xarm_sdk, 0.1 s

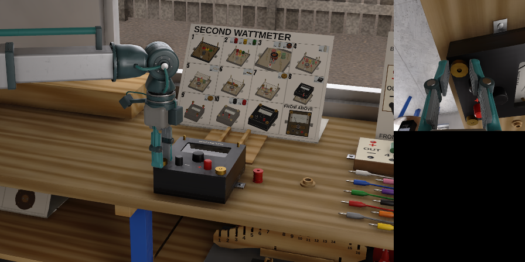R 774 381 85, 0 0 -100, 23 97 0, 29. Base. Camera 1167 -916 702, -22 90 -38, 97 24 1
arm.set_servo_cartesian([774.4, 381.1, 85.5, -180.0, 0.0, 166.8])
arm.set_gripper_position(254)
base.move(0.0, 0.0, 0.0)

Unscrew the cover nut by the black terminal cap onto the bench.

arm.set_servo_cartesian([774.3, 381.1, 85.2, -180.0, 0.0, 128.1])
